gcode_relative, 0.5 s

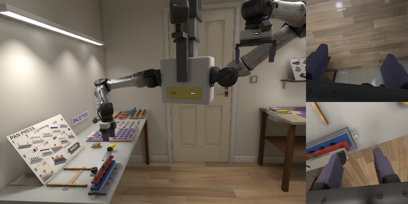R 339 -387 945, 0 0 -100, -99 -17 0, 56. L 342 336 1347, 0 0 -100, 0 -100 0, 94. Base. Camera 1069 288 1333, -88 -44 -19, -44 90 -5

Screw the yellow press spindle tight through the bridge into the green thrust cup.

T1 G91 G1 X-55.8 Y-43.8 Z-13.7 A-0.2 B0.1 C49.6 S55.7
